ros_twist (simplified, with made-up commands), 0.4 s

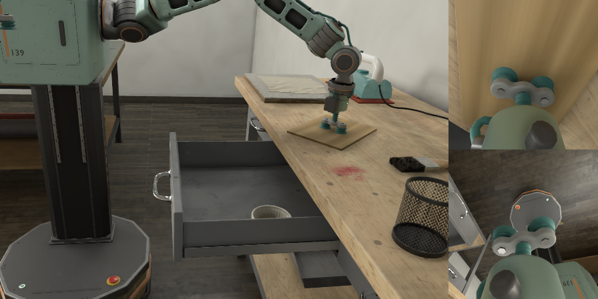R 458 18 1156, 0 0 -100, 0 -100 0, 40. L 349 795 907, -1 -1 -100, 78 63 -1, 0. Camera 1273 333 1264, -90 16 -40, 15 99 6

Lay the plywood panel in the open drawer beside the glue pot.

right_twist: {linear: {x: 0.000, y: 0.000, z: 0.000}, angular: {x: 0.00, y: 0.00, z: 0.00}}
right_gripper: {position: 0.040}
left_twist: {linear: {x: 0.008, y: -0.114, z: 0.082}, angular: {x: 0.00, y: 0.00, z: 0.32}}
left_gripper: {position: 0.000}
